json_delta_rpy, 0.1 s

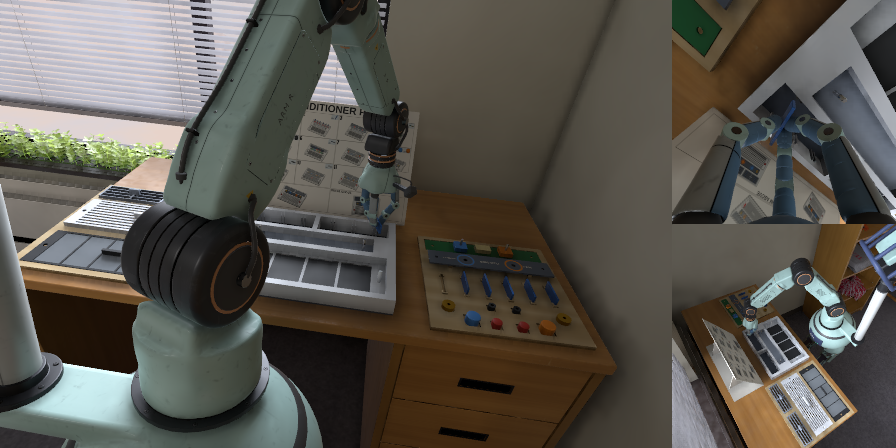R 442 -206 68, 2 -5 -100, -31 95 -5, 2, tips 0 -11 147, 7 4 146, -7 5 146. Base. Camera -364 -177 562, 84 7 -54, 13 -99 7

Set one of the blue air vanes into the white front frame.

{"arm": {"position": {"x": -0.4, "y": 0.1, "z": -0.6}, "rotation": {"roll": -0.6, "pitch": 0.0, "yaw": -0.2}, "grip": 0.00}}
